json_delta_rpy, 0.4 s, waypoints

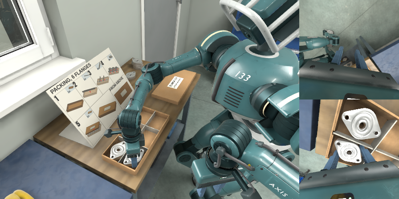R 483 53 25, -1 1 -100, -5 -100 -1, 63. L 311 298 180, 0 0 -100, 100 0 0, 36. Base. Camera 515 497 679, -16 -76 -63, -98 21 0

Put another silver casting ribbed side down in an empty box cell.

{"right": {"position": {"x": 0.2, "y": -0.1, "z": -4.9}, "grip": 0.70}, "left": {"position": {"x": -0.1, "y": 0.0, "z": 0.1}}}
